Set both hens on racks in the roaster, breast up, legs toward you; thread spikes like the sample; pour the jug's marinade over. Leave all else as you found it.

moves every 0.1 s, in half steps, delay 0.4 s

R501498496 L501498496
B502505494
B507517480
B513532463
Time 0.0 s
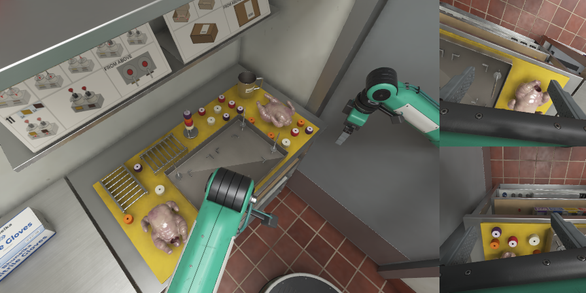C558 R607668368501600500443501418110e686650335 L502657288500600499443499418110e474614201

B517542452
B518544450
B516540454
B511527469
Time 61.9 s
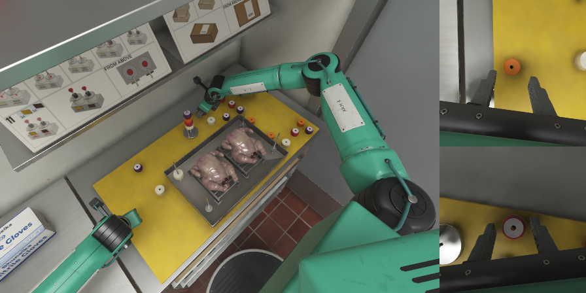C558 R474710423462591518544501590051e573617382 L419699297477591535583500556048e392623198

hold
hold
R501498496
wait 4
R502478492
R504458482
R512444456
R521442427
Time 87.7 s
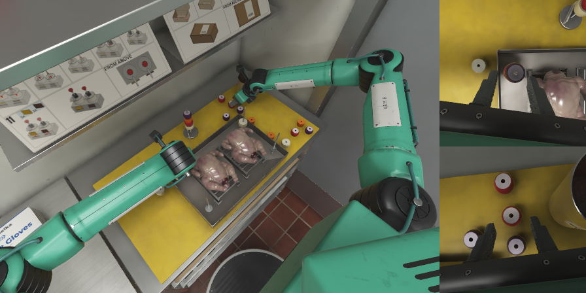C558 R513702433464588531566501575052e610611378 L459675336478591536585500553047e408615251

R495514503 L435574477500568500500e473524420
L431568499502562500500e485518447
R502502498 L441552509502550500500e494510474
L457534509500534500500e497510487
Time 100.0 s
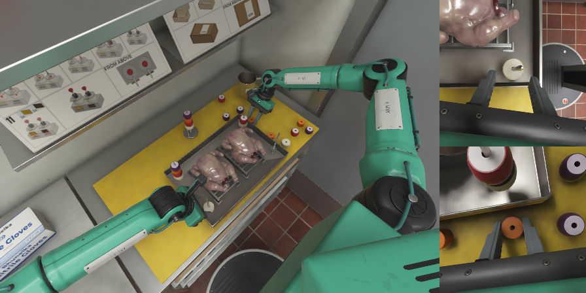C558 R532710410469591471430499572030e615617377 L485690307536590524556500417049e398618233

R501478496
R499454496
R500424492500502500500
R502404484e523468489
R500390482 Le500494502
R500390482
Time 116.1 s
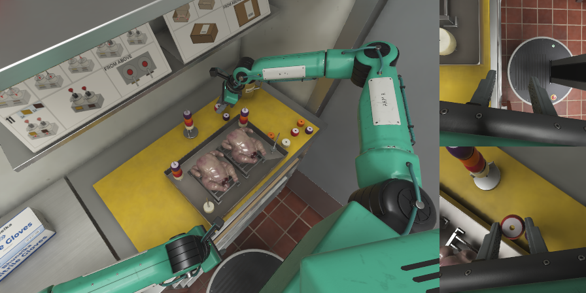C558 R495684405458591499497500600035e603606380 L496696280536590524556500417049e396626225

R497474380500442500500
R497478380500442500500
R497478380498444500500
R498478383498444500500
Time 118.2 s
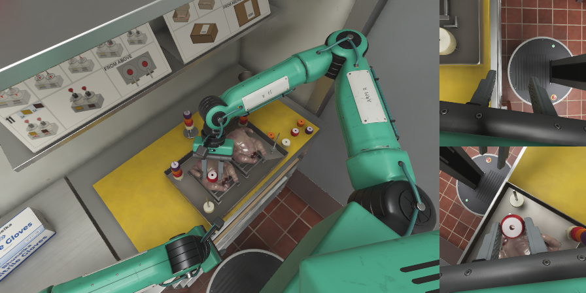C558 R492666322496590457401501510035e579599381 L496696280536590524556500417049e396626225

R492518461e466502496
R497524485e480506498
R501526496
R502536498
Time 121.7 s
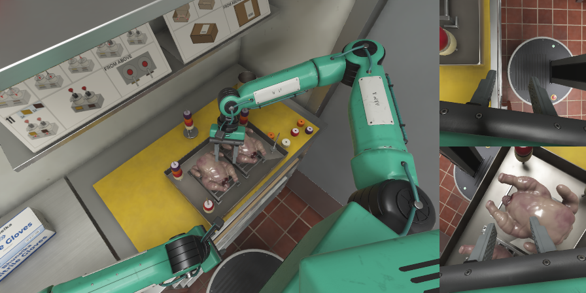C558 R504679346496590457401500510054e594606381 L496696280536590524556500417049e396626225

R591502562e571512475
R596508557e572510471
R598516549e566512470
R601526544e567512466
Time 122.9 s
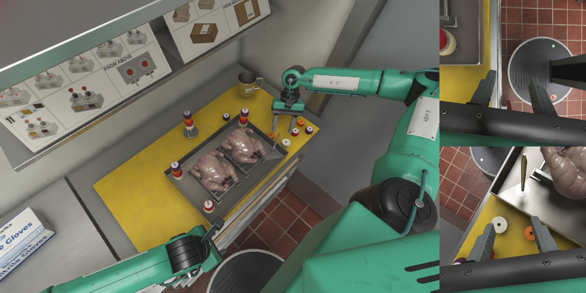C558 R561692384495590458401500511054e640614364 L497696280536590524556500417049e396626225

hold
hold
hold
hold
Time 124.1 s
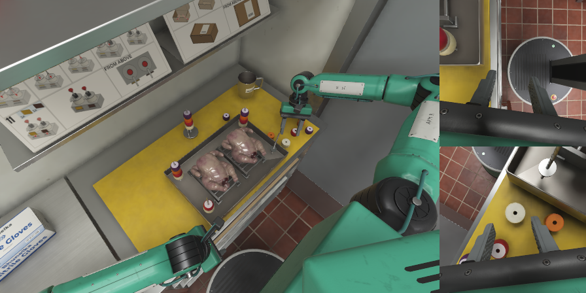C558 R569699386495591458401500511054e644615360 L496696280536590524556500417049e396626225

R498532481
R499524485
R500512490
hold
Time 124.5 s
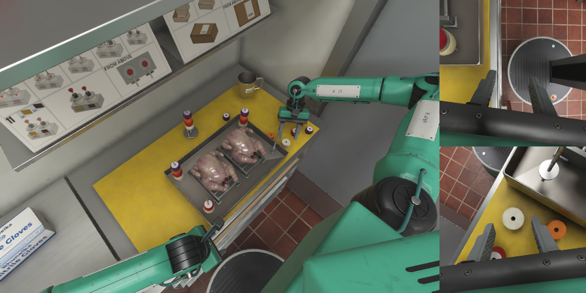C558 R568705384496591458401500510054e642616362 L496696280536590524556500417049e396626225

hold
R498498498500500500480
hold
hold
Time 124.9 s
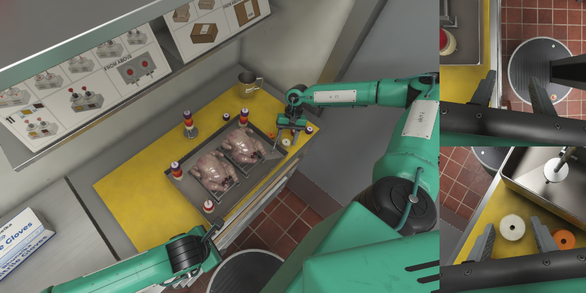C558 R567711381496591458401500510054e641616363 L497696280536590524556500417049e396626225

R501498496
hold
hold
hold
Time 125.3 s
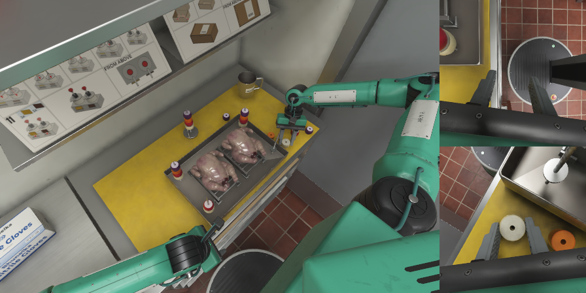C558 R567711381496591458401500510037e641616363 L496696280536590524556500417049e396626225

R498478498
R497452497
R486424497
R476402497
R468392497
R468392497498500500500
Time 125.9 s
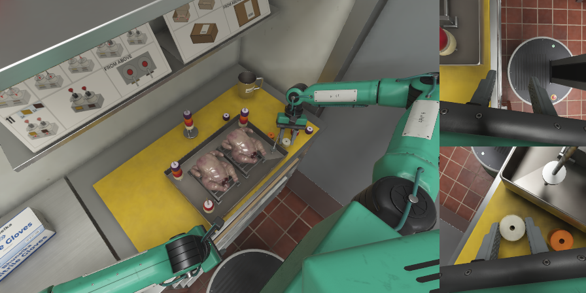C558 R567708381496591458401500510037e642616362 L496696280536590524556500417049e396626225

R470392497
R472398498e488482509 Le500502500
R476416497
R482440496
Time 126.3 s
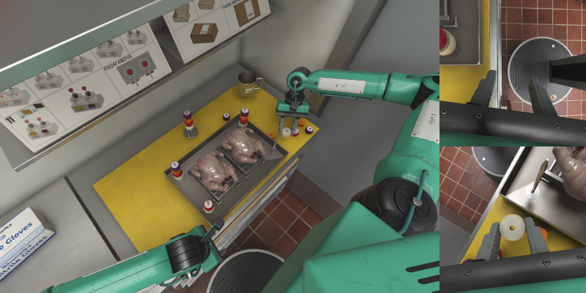C558 R562688381496591458401500510037e644615361 L496696280536590524556500417049e396626225

R491468496
hold
hold
hold
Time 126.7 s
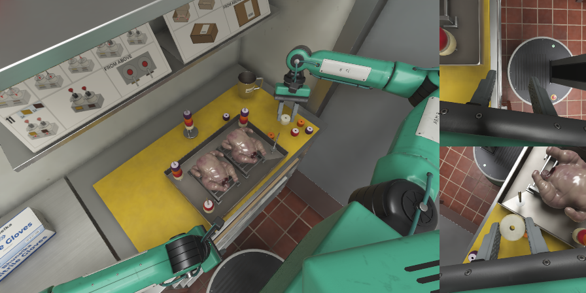C558 R556668381496591458401500510037e642612362 L496696280536590524556500417049e396626225

hold
hold
R491500475
R484504455
R478508444
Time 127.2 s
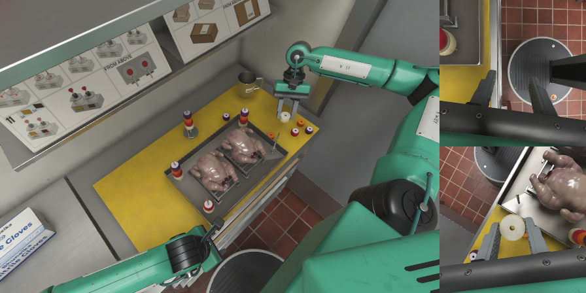C558 R556666381496591458401501510037e641611362 L497696280536590524556500417049e396626225

R478514442
R487520460
R495524485
R501530496
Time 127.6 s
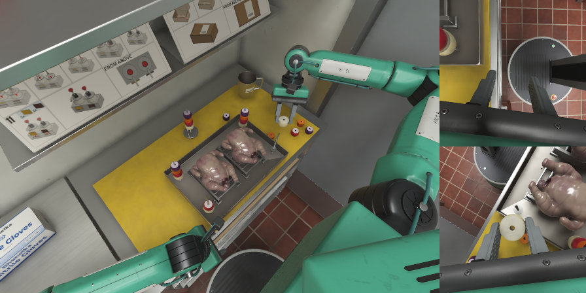C558 R553667375496591458401501510037e642611362 L496696280536590524556500417049e396626225

R500538498
R500556498
R500570500
R500576500e485504513
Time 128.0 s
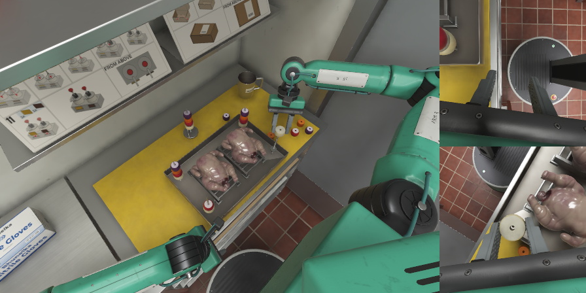C558 R551672369496591458401501510037e641612363 L496696280536590524556500417049e396626225

R500574500502502500500e482504514
R500564498e483504512
R501552496502500500513e485506513
R501528496e488502509
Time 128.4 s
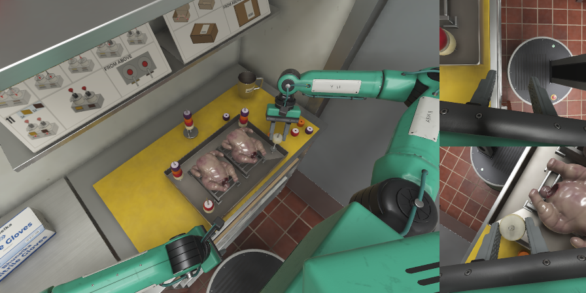C558 R551685369496590457401501510037e640613364 L496696280536590524556500417049e396626225

R498508498
R498498498
hold
hold
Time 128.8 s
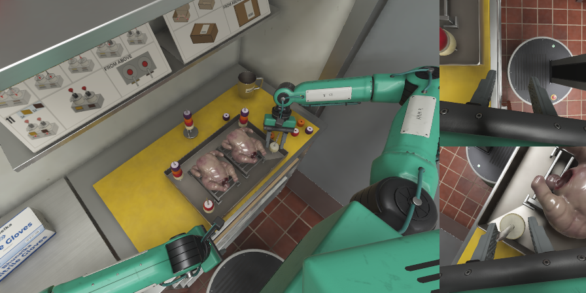C558 R551698369496591458401500511049e637614366 L496696280536590524556500417049e396626225

hold
R501480504
R503462515
R508452527
R517456533500498500503
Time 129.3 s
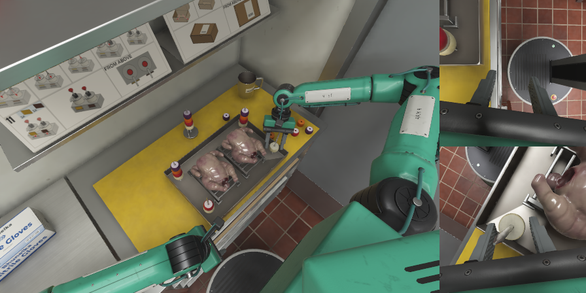C558 R551699369496591458401500511049e636614366 L496696280536590524556500417049e396626225

R539480546500492500500
R559508557500488500504
R572524564500488500500
R573526566500488500500
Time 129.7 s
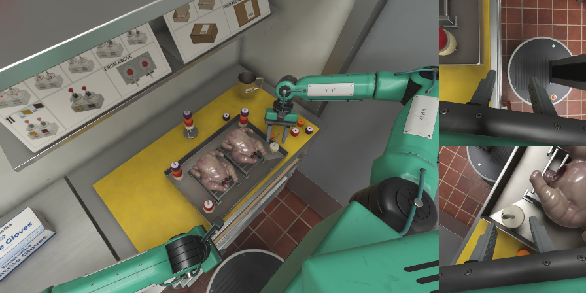C558 R552692373496591458401500510049e638614365 L496696280536590524556500417049e396626225

R573526566500488500500
R570524561500488500500
R557520548500490498500
R540512534502492498500
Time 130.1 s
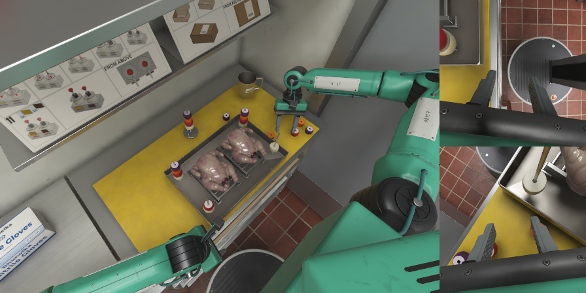C558 R565694386499591458400500503053e641614363 L497696280536590524556500417049e396626225

R519504517
hold
hold
hold
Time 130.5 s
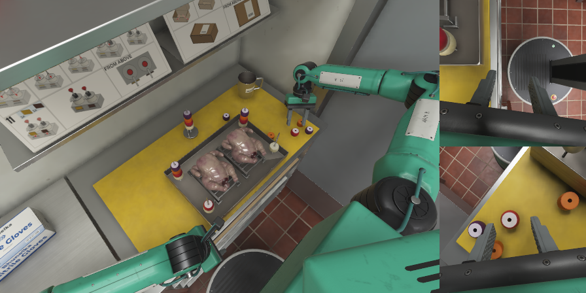C558 R578699399502590457400500495053e641615363 L497696280536590524556500417049e396626225

hold
R498512489
R496528483
R497538479500498500500
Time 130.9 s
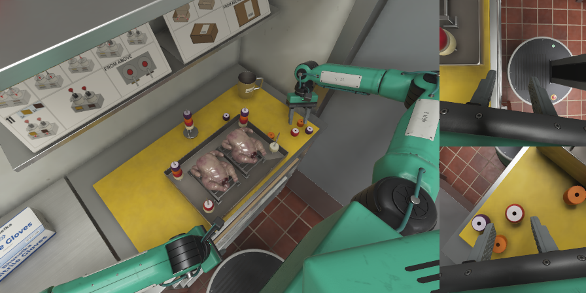C558 R580699400503591458400500493053e641615363 L496696280536590524556500417049e396626225

R499538479e490500510
R500532482e490498508
R499524485500500500479
R500514490
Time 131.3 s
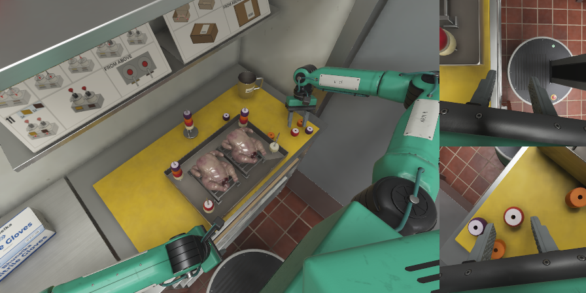C558 R579704398503591458400500493053e641616363 L496696280536590524556500417049e396626225

R501504494
hold
hold
hold
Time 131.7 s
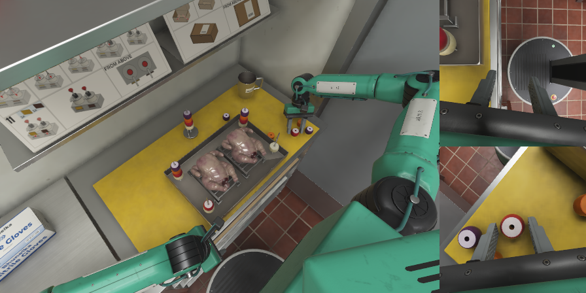C558 R579710395503590457400500493036e639616364 L496696280536590524556500417049e396626225

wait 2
R499482496
R495460493
R477436483
R459420472
R450414468
R446412469
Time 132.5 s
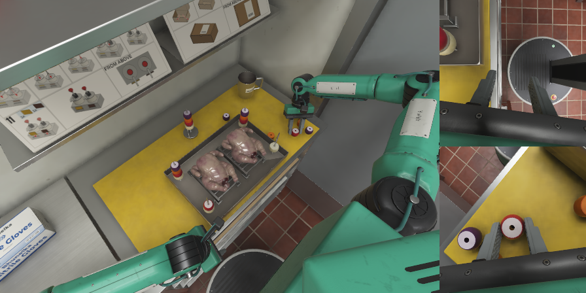C558 R579709395503590457400500493035e640616364 L496696280536590524556500417049e396626225

R446414469
R448414468
R448414468500502502500
R450418468e478482514
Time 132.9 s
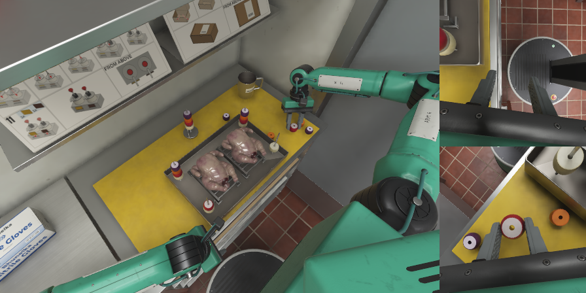C558 R572694390503591458400500493035e642614362 L497696280536590524556500417049e396626225

R461434475e476482513
R471454481
R486476489
hold
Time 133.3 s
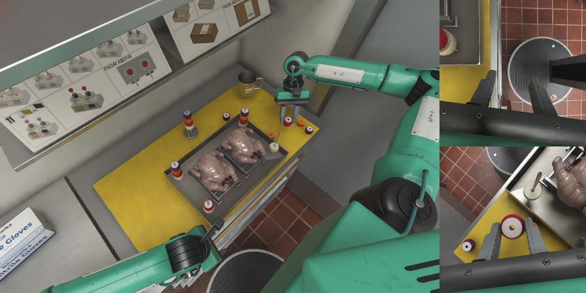C558 R560676384503591458400500493035e640612363 L496696280536590524556500417049e396626225

hold
hold
R494502474
R489504450
